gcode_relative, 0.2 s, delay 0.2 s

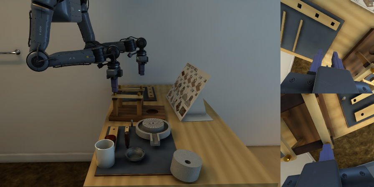R 307 -173 179, 0 0 -100, -26 -97 0, 0. L 463 150 198, 0 0 -100, 27 -96 0, 28. Base. Camera 438 -1277 528, 1 95 -32, 100 -1 -1

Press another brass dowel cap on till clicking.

T1 G91 G1 X4.1 Y42.7 Z1.7 A0.0 B0.0 C0.0 S0.1
